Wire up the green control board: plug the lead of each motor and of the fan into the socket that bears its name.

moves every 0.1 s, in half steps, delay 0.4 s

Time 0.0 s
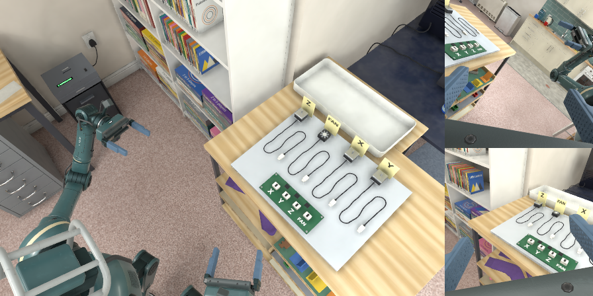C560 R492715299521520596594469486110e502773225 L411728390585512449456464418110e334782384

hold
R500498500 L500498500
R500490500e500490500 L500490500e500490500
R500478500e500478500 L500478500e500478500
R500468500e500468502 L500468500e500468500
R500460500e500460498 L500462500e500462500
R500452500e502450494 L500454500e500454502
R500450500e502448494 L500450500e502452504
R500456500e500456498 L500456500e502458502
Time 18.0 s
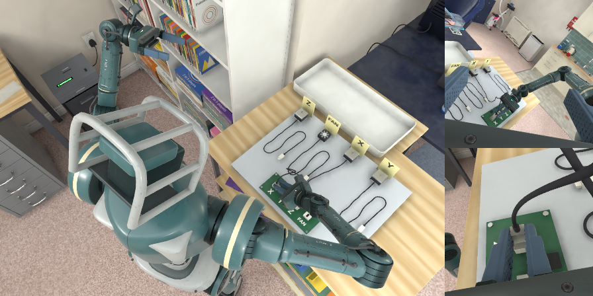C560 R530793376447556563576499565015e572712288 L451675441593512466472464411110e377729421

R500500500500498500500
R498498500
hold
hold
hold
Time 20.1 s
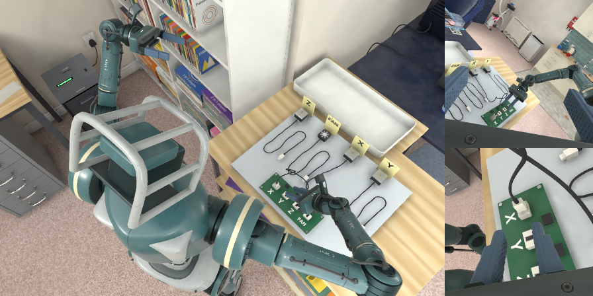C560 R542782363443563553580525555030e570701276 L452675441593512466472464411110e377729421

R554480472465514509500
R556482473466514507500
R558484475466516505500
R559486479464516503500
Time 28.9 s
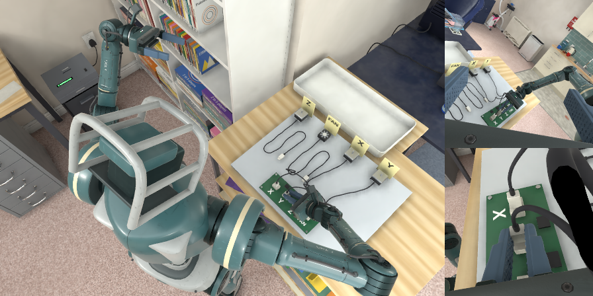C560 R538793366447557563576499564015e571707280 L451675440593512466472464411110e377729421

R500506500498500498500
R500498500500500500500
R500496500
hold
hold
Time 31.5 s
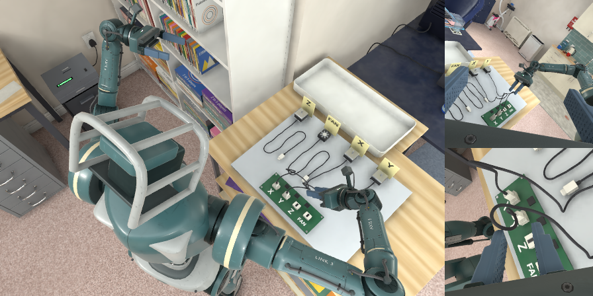C560 R558767359444571544582541539030e568696271 L452675441593512466472464411110e377729421

R503504568466518501500
R493506569468520499500e509516590
R485508567468520499500
R477510566468520497500
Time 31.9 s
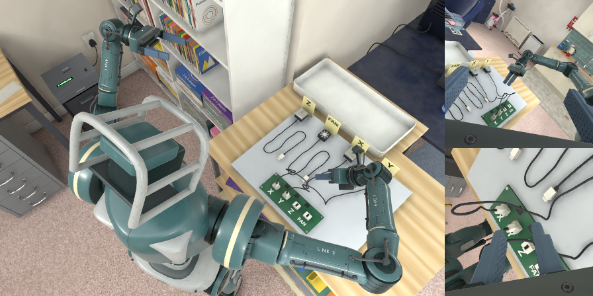C560 R565764372445577532583553516030e573704285 L452675441593512466472464411110e377729421

R471514563467520495500
R469516559469520494500
R464518557471520492500
R460524555469522490500
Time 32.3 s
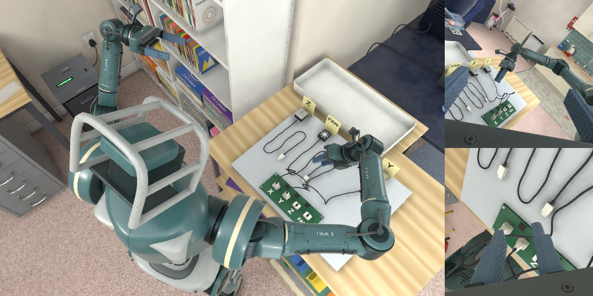C560 R564766387448583519583555490030e575709305 L452675441593512466472464411110e377729422

R458528549469522490500
R457534544473522490500
R457540534473522488500
R456548526473520486500
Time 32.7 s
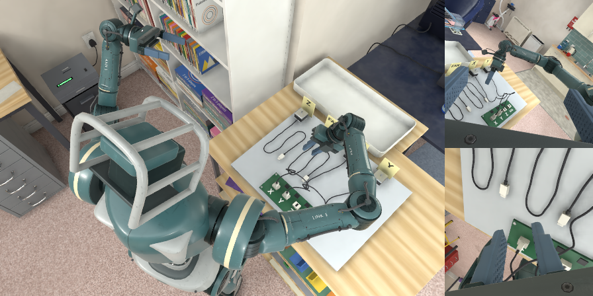C560 R558769400453588506582546465030e572711324 L452675441593513466472464411110e377729422

R461550515473520484500
R466548505475522484500
R474542498477522484500
R482532495481518485500
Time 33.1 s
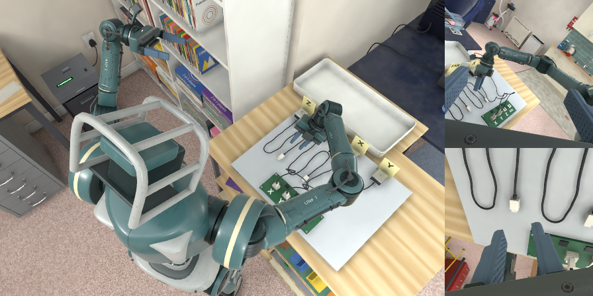C560 R548777410459591493577530443030e565713341 L452675441593512466472464411110e377729422

R490520495487512489500
R496508498494506494500
R500502500
hold
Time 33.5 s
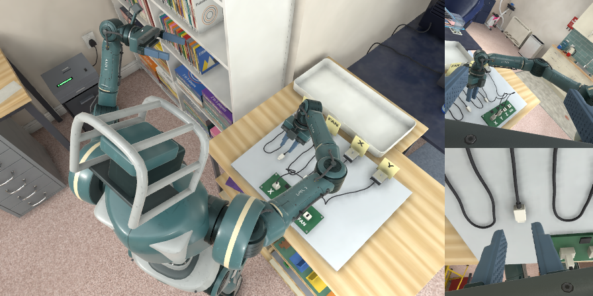C560 R540787412468592480568508427030e557716351 L452675441593512466472464411110e377729422

hold
R496516494498500504500
R493534491495500508500
R493540491491498513500
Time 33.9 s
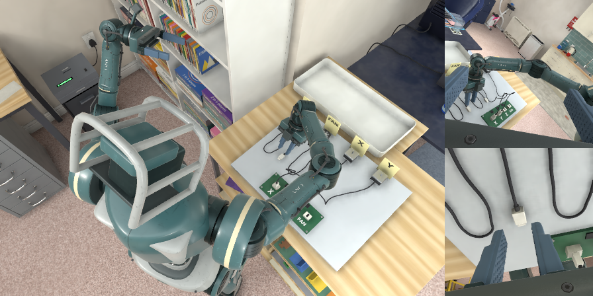C560 R539790411471593476564500423030e555717353 L452675441593512466472464411110e377729422

R494532494491498513500
R496524496491500513500
R498518498493500511500
R498510500
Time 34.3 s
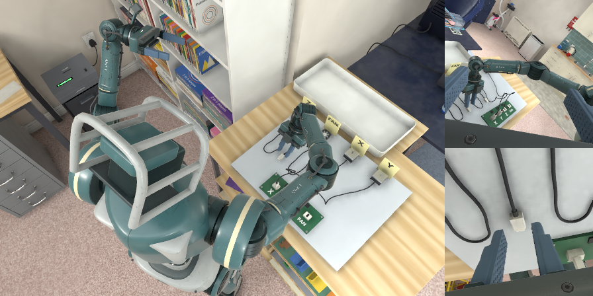C560 R538795410467590473564500423030e554719354 L452675441593512466472464411110e377729422

hold
hold
hold
R500502500500500500470
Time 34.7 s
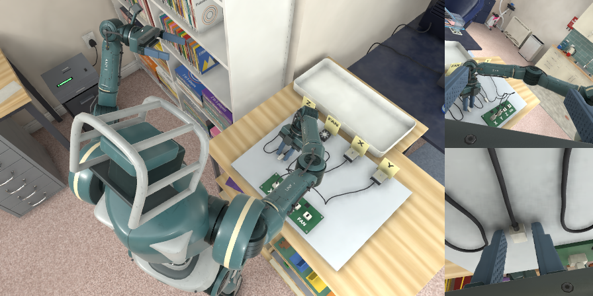C560 R537800409459585467564501423030e546725359 L452675441593512466472464411110e377729422

hold
hold
hold
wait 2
R500494500506498504500
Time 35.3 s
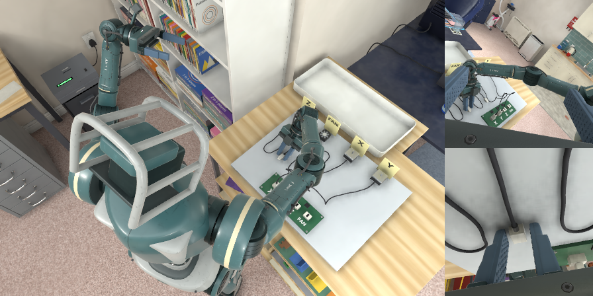C560 R538800409460585467564501423021e546725359 L452675441593512466472464411110e377729422

R504480500517492507500
R512460495525488510500
R519442488529484512500
R526436480531484512500
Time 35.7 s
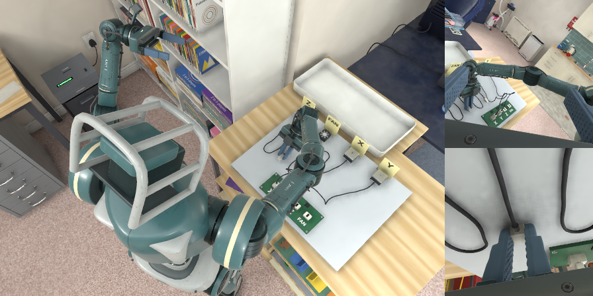C560 R538800409460585467564501424015e546725359 L452675441593512466472464411110e377729422

R532442469533484509500
R537450463533482509500
R539456457533482509500
R540464453533482509500
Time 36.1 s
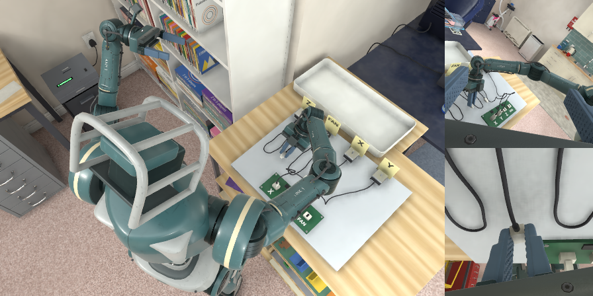C560 R540791408457587478570518431015e557720349 L452675441593512466472464411110e377729422

R542468449533480507500
R544474446533480505500
R544478446532482503500
R542482443532482503500
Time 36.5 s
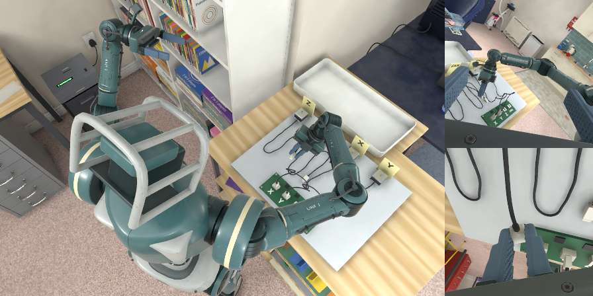C560 R549779399452588497577540451015e571715325 L452675441593512466472464411110e377729422

R540484443532482503500
R539486441534482501500
R537488437534482501500
R533490435534482499500
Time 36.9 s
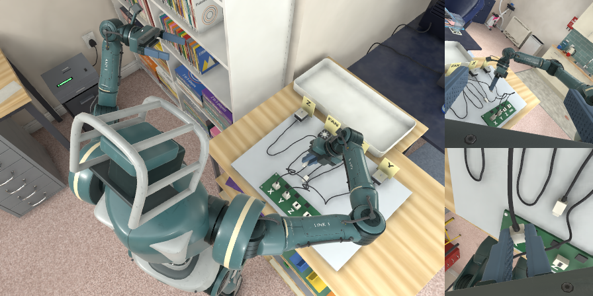C560 R557774388449586510581551472015e574712310 L452675441593512466472464411110e377729422

R529492436534482497500
R519492434534482497500
R505496431534482497500
R487502435536484495500
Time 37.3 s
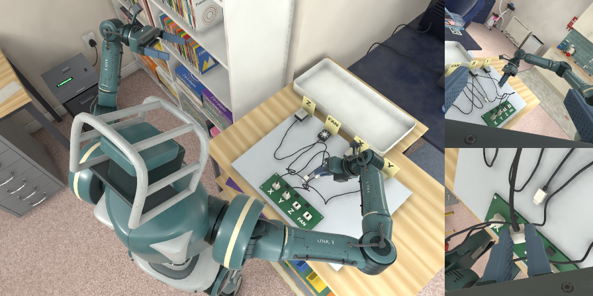C560 R566770375446581525583556497015e574708292 L452675441593512466472464411110e377729422

R467508442536484493500
R453516458533484491500
R442526477533484491500
R439536493535484489500
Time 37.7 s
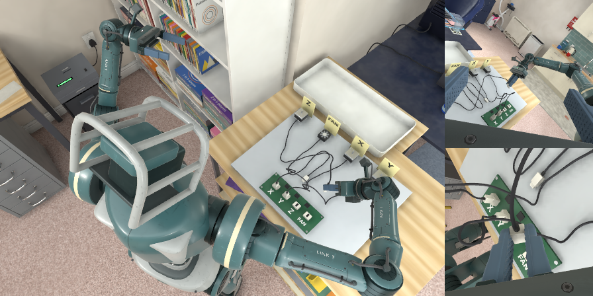C560 R570769360444574538583551522015e570700277 L452675441593512466472464411110e377729422

R444544504535486487500
R453548514533486487500
R463548517533486485500
R477544516533488483500
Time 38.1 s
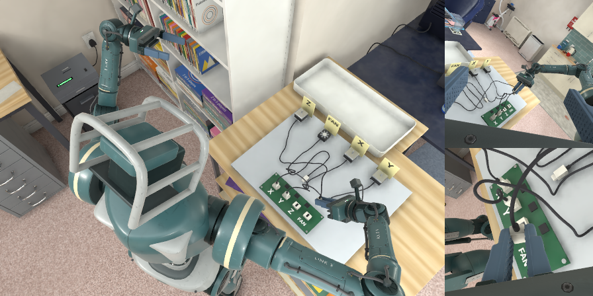C560 R560772351444566549582537544015e566692268 L452675441593512466472464411110e377729422

R487536513529490484500
R493522509519494488500
R498508504
R500502500
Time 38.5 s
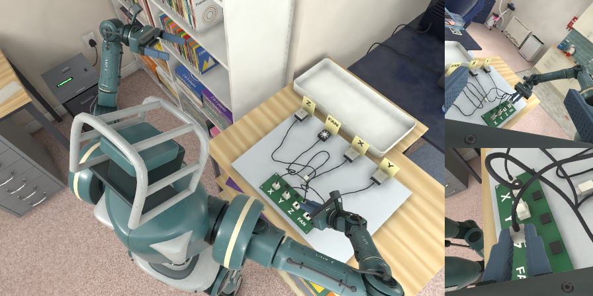C560 R549783353445558560579515559015e568696270 L452675441593512466472464411110e377729422

hold
R500500500502500500500
hold
hold
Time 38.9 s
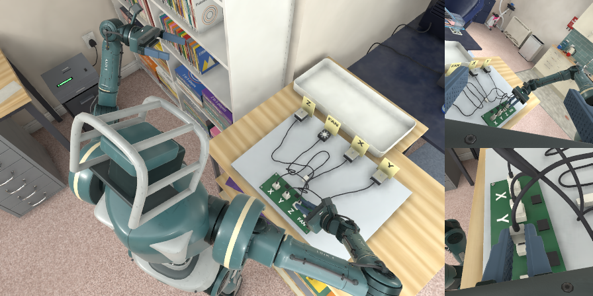C560 R548788355446554565577500564015e569700273 L452675441593512466472464411110e377729422

hold
hold
hold
R498498500
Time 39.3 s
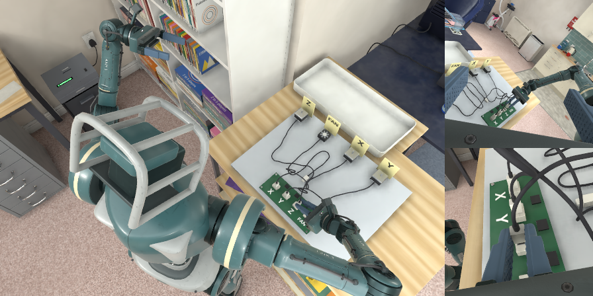C560 R548788355446553566577499564015e569700273 L452675441593512466472464411110e377729422

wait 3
R498508504500498500500
R494514506
R496512504
R500510500
R500510500
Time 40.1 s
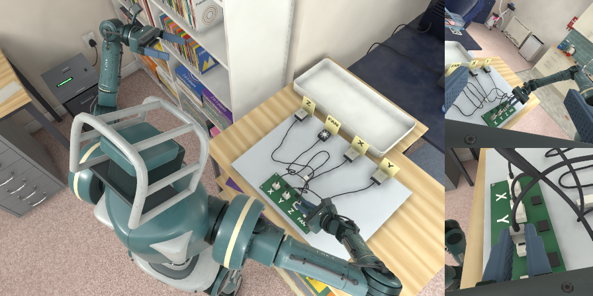C560 R547788355446553566577499564015e569700273 L452675441593512466472464411110e377729422

R500512500
R500514500
R500518500
R500524500498500498500
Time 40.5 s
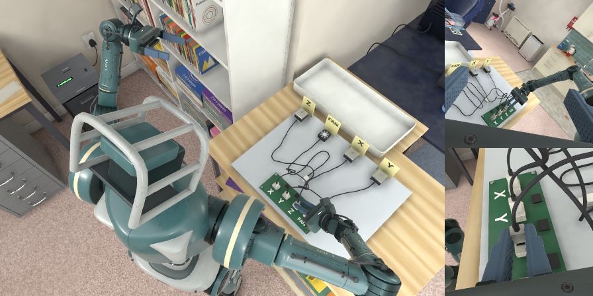C560 R547791356446553565576499565015e570702275 L452675441593512466472464411110e377729422

R500528500
R500526500
hold
hold
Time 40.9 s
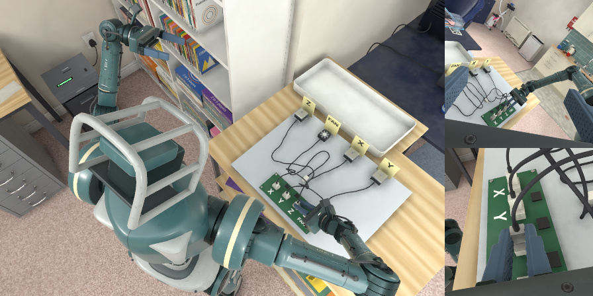C560 R547792356445552566576499565015e570703276 L451675440593512466472464411110e377729422

R500508500498500498500
R500500500
R500498500500498500500
hold
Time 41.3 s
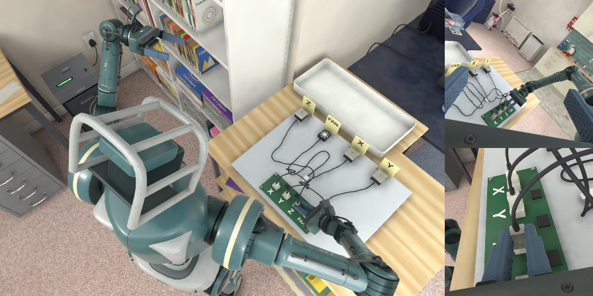C560 R547793356445552566576499565015e570704277 L451675440593512466472464411110e377729421

hold
hold
R500498500500500500515
hold
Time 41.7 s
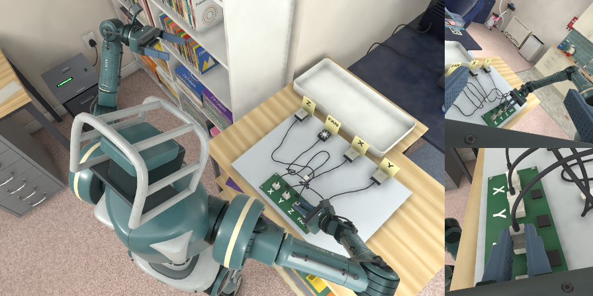C560 R547793356444552565576499565015e570704277 L452675441593512466472464411110e377729422

hold
hold
R504496496
R511488487
R518478478494502502500
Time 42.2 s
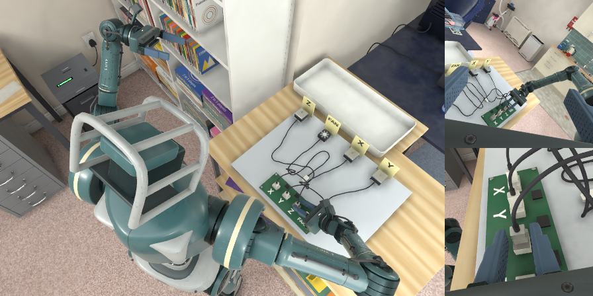C560 R547793356444552565576499565029e570704277 L452675441593512466472464411110e377729422

R524466472485506507500
R528460470475508510500
R530456472469508511500
R530452478465510511500
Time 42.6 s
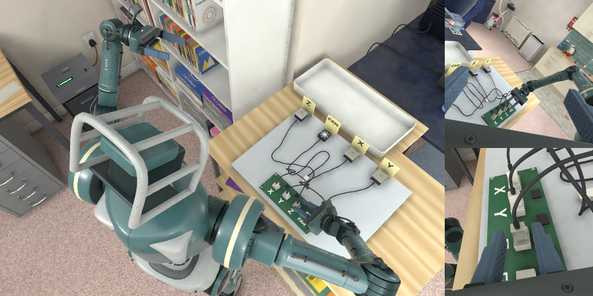C560 R548791354444552565576500565030e570703276 L452675441593512466472464411110e377729422

R531450482463512511500e486476475
R533452489465514511500
R536452499465514511500
R537458509465514511500
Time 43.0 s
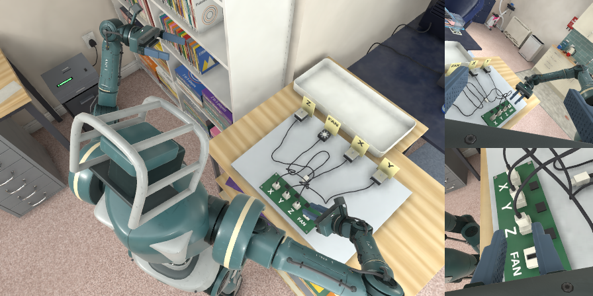C560 R555780347444562556580521557030e566693268 L452675441593512466472464411110e377729422

R542464521465516509500
R543472531464516507500
R541480537464518505500
R538488543466518503500
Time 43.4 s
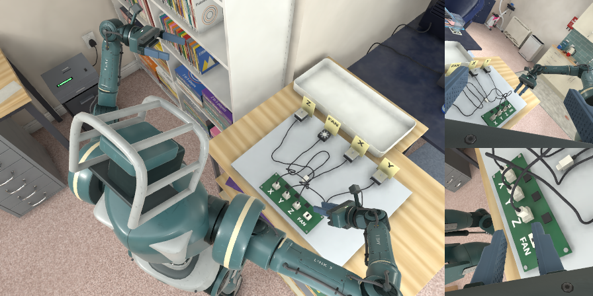C560 R563770346444570544582540540030e565691266 L452675441593512466472464411110e377729421

R534494547466518503500
R526498552466518503500
R519502557466520501500
R511508557466520499500
